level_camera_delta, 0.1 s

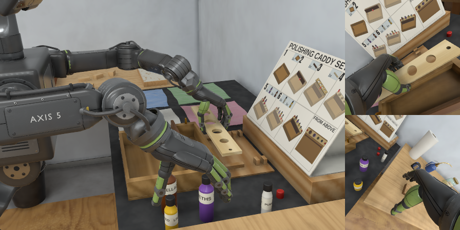R 13 378 534, 0 100 0, 98 0 21, 96, tips 15 -12 123, 21 106 124, 4 106 125, -13 107 122, -28 104 102. L 111 480 1035, 1 100 -6, -99 0 -17, 52, tips 16 -13 125, 21 -80 125, 4 -80 125, -13 -80 121, -27 -77 109. Base. Camera 591, -2 39 92, 100 5 0

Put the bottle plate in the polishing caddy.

R500500500500500500500 L481497494500501500486t500473495i499515498m500508498r501505499l500500500 B500500500
